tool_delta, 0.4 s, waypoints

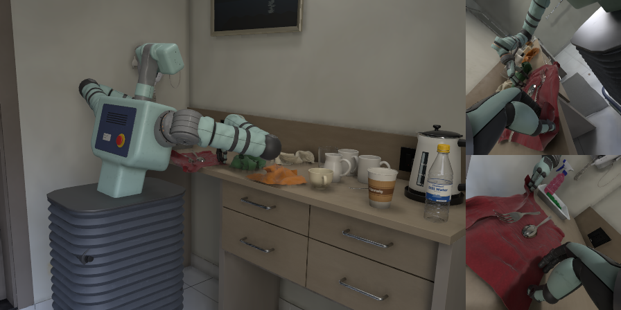R -40 407 1890, -1 100 2, -40 -3 91, 33, tips 13 17 104, 18 62 105, 3 62 105. L -297 387 2002, 7 100 -4, -85 8 52, 0, tips 13 -31 106, 15 -39 104, 4 -36 105. Base. Camera 1259, 0 20 98, 100 -2 0

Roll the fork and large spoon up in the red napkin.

R501500504500500500499t500500500i500500501m500500500 L500500500500500500501t501483494i501509496m500503498 B500500500
